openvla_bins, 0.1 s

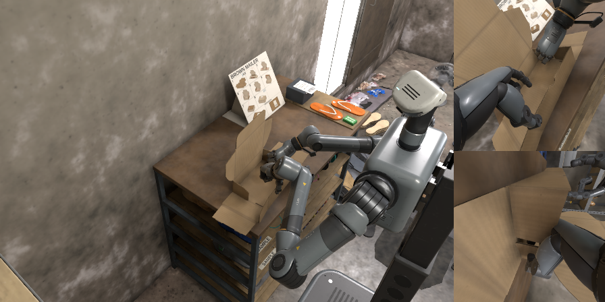R 190 40 1759, -65 17 74, -55 57 -61, 0, tips 12 31 107, 24 45 104, 6 46 64, -14 43 56. L 179 130 1548, 0 73 68, 40 63 -67, 45, tips 17 -5 122, 27 -89 124, 6 -44 75, -13 -40 67. Base. Camera 1249, 0 -73 -68

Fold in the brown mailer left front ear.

128 128 128 128 128 128 0 128 128 128 128 128 128 128 128 128 128 128 128 119 139 114 128 140 139 122 128 128 128 128 128 128 128 128 128 128 128 128 128 128 128
